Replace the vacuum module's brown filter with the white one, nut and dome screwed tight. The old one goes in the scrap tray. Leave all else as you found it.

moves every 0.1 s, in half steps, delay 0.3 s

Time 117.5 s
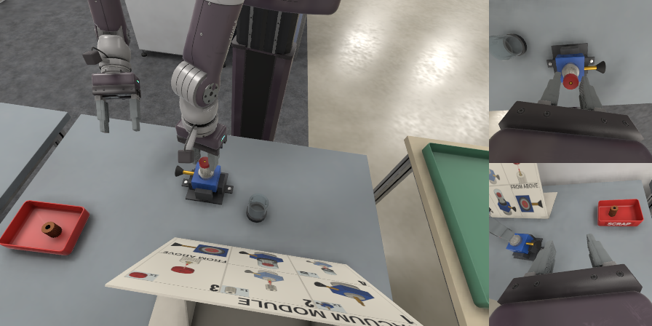C555 R438619353511558419401500486061e441519414 L489628337499600500403499523037e515516370

L502500501498398499500
L502500501500398500500
L504502501500398500500
L504502501500398500500
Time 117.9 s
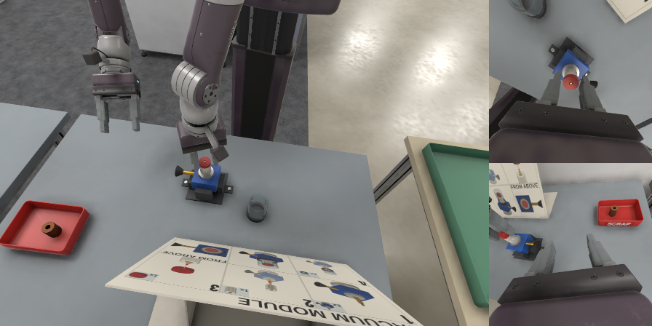C555 R438619353511558419401500486061e441519414 L489628338500600499413500451037e515516370

L502500501500398500500
L502500501500400500500
L502502501500400500500
L502502501500398500500
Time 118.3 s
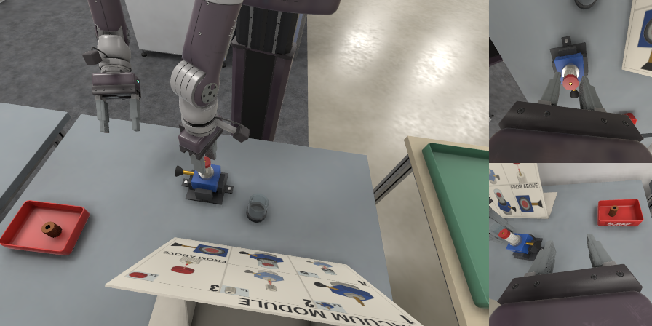C555 R438619353511558419401500486061e441519414 L489628338500600500471500404037e515516370

L502500501500398500500
L503500503500398500500
L503500503500404500500
L502502501500428500500
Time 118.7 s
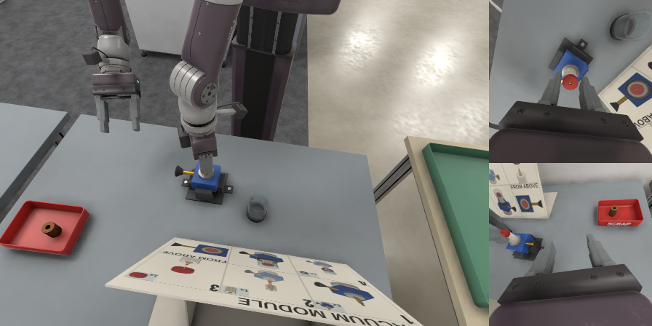C555 R438619353511558419401500486061e441519414 L489628338501600500544500410037e515516370

L502502501500454500500
L502502501500478500500
hold
hold
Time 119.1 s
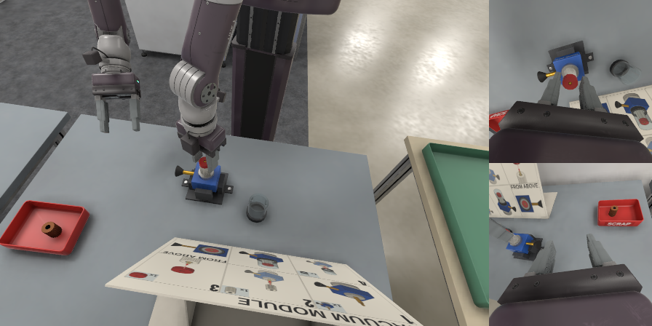C555 R438619353511558419401500486061e441519414 L489628338501600500588500452037e515516370

L504500501500500500484
hold
hold
hold
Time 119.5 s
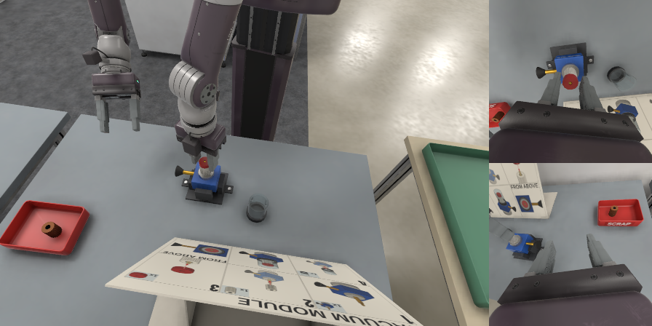C555 R438619353511558419401500486061e441519414 L489628338501600501590499457032e515516370

L503500503500508500494
L503502503500546500500
L503502503500584500500
L503502500500602500500
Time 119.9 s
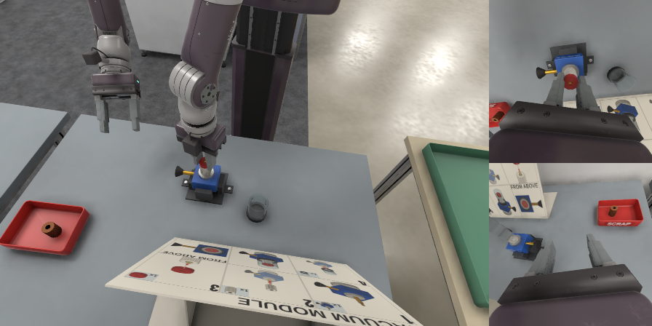C555 R438619353511558419401500486061e441519414 L489628338501600500590500455026e515516370

L503502500500608500500
L504502501500608500500
L503502503500608500500
L502502501500608500500
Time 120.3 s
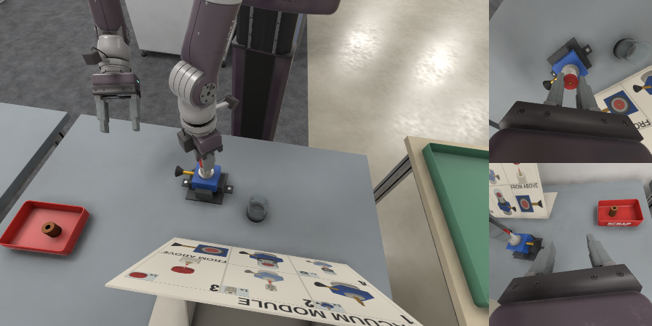C555 R438619353511557419401500486061e441519414 L489628338501600500540499408026e515516370

L502502501500606500500
L502502501502606501500
L503502503502608501500
L503502503500608500500
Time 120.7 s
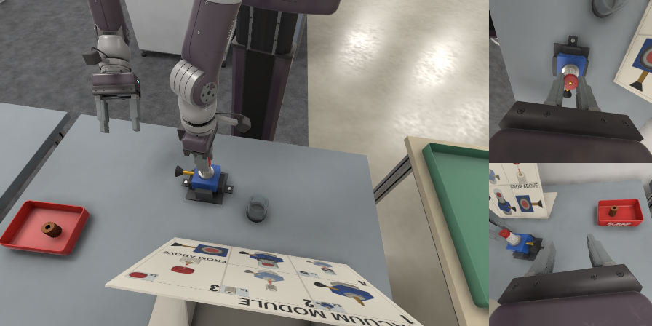C555 R438619353511558419401500486061e441519414 L489628338500600499462499407026e515516370

L503502503500602500500
L504502501500576500500
L504502501500548500500
L504502501500524500500
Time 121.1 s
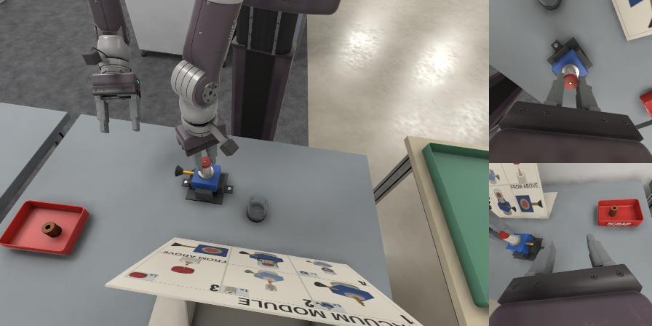C555 R438619353511558419401500486061e441519414 L489628338499600499406499467026e515515370

hold
hold
L504502501500502500518
hold
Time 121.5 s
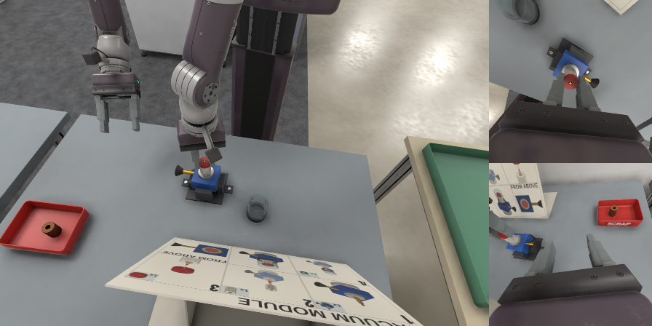C555 R438619353511558419401500486061e441519414 L489628338499600499402499481026e515516370

hold
L502500501
L502500501500498500500
L502496501500490500500
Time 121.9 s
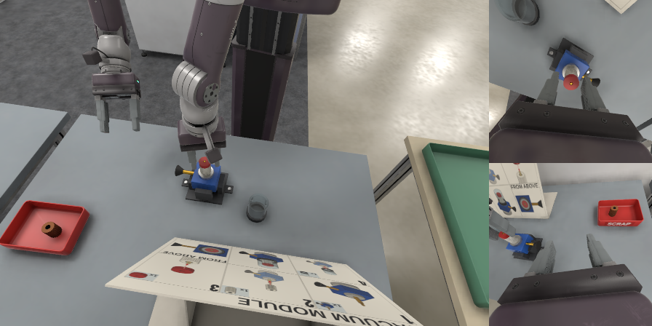C555 R438619353511558419401500486061e441519414 L489629338499600500402499482044e515516370

L502490501500478500500
L502486501500468500500
L502482501500458500500
L506476500500438500500
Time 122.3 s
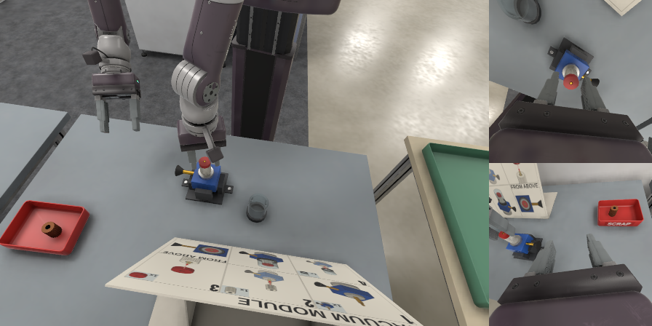C555 R438619353511558419401500486061e441519414 L489627338500600500403499474044e515515370

L511474496500420500505
L526478488500412500500
L542488478500410500507
L558498468500408500500
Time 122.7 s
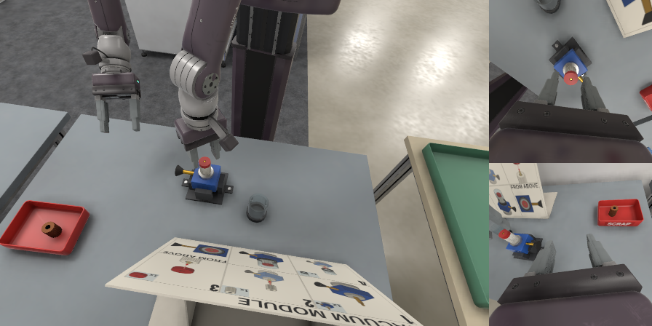C555 R438619353511557419401500486061e441519414 L490622337500600499424499435049e516510370

L571504463500408500508
L573506462500410500500
L572508464501410498507
L569510464500410497500
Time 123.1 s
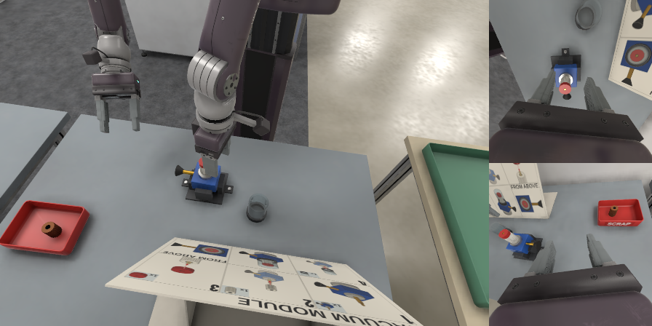C555 R438619353511558419401500486061e441519414 L503621330500600499490499401064e523508366

L566512464498412499505
L556518471498418499500
L544528479500426500500
R502502501 L528536485500440500500
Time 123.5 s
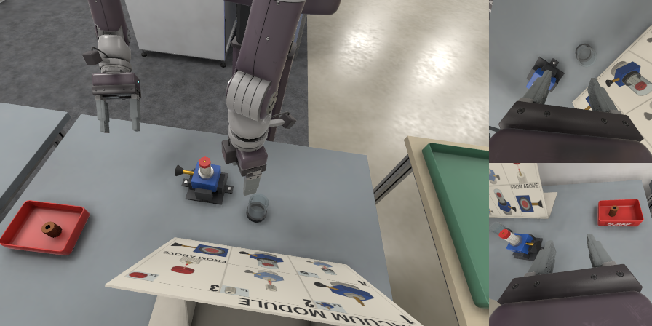C555 R438619353511558419401500486061e441519414 L517623322500600500553500415076e532510361

L521542491498452499500
L512538495498466499500
L506530500500478500500
L502516501500490500500
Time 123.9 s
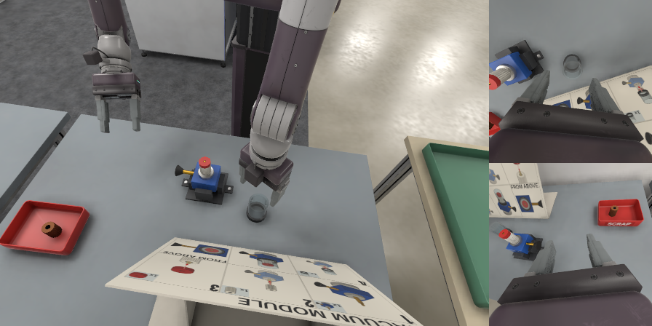C555 R438619353511558419401500486061e441519414 L523630319501600500581500442076e536517357

L500506503
hold
hold
hold
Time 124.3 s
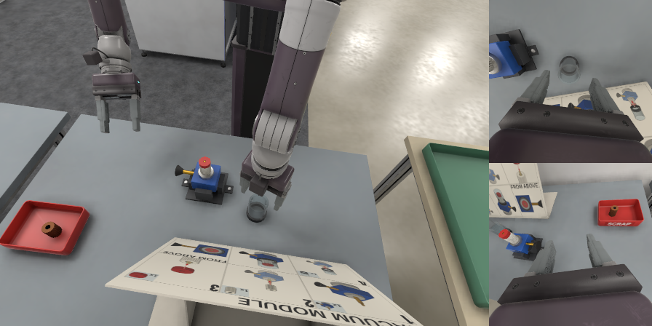C555 R438619353511558419401500486061e441519414 L523634319501600501587499451076e537520356

hold
L502518501500484500497
L500538500500468500492
L500554500499456502500
L500558500497452500497
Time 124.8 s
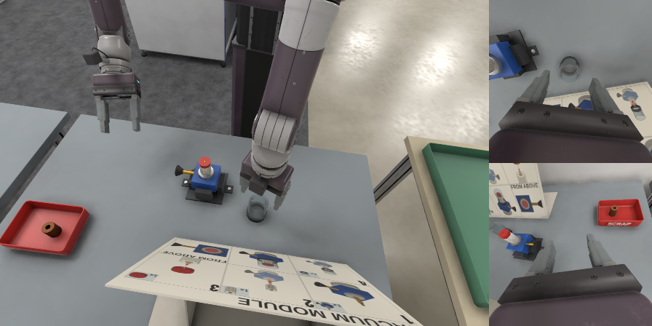C555 R438619353511558419401500486061e441519414 L523635319501600501589499454073e536522356

L500554500498454499500
L499544502500462500500
L499532502499472502500
L500522500499482502500
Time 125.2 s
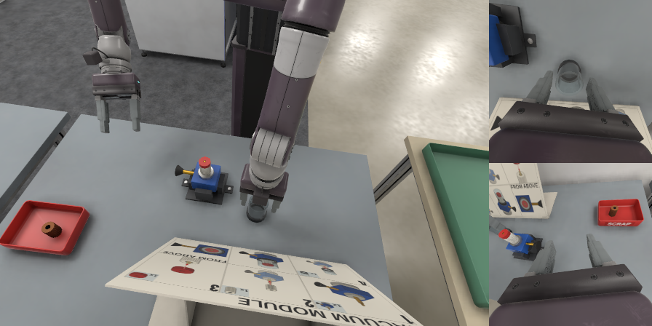C555 R438619353511558419401500486061e441519414 L523648319501600501599499489065e536533356

L500512500499490502500
hold
L502502501
hold
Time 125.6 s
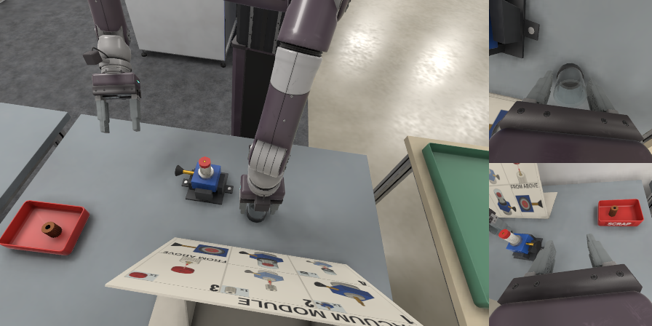C555 R438619353511558419401500486061e441519414 L523651319501600501600499501065e536538356

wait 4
L499500502
hold
hold
hold
L502502501500500500460
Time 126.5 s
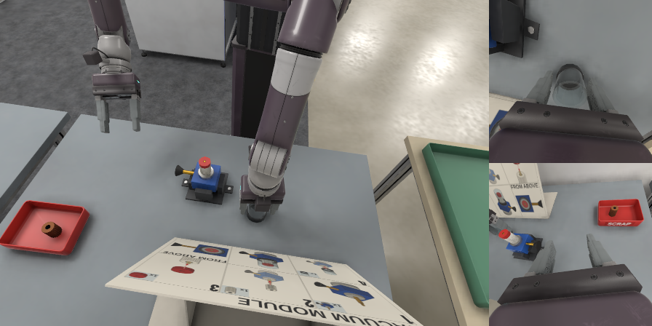C555 R438619353511558419401500486061e441519414 L523651319500600501600500501065e536538356

L502502501500500500460
L502502501500500500460
L502500501500500500490
L502490501500492500490
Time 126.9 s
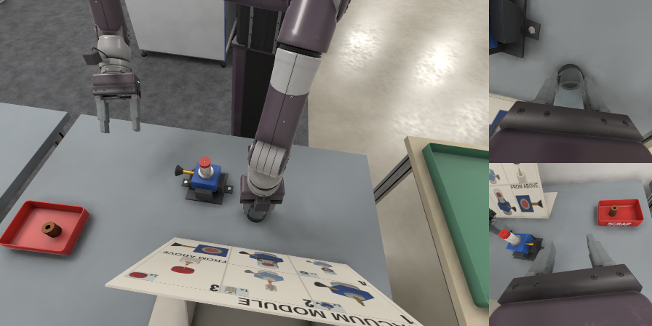C555 R438619353511558419401500486061e441519414 L523652319500600501600500501048e536538356

L502472501500478500490
L502448501500462500500
L499428502500446500500
L499412502500436500500
L502404501501430498500
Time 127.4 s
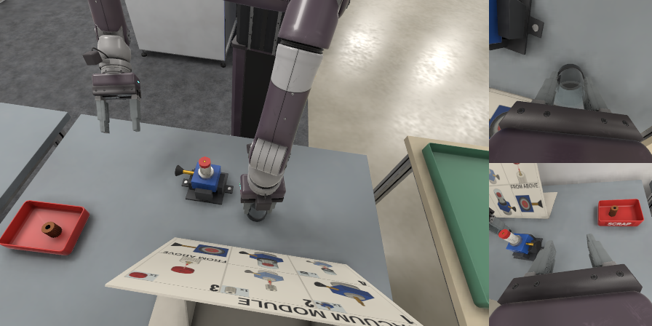C555 R438619353511558419401500486061e441519414 L523647319500600501599500512048e536532356

L495404506501422498500
L483412511503416500500
L464428522502412501500
L446452533500408500500
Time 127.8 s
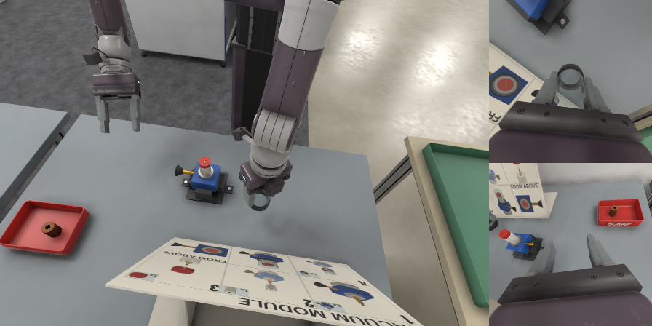C555 R438619353511557419401500486061e441519414 L522628318500600500582500557048e536513358

L430474543501408498500
L421490548502412501500
L415496552500414500500
L415498552500414500500
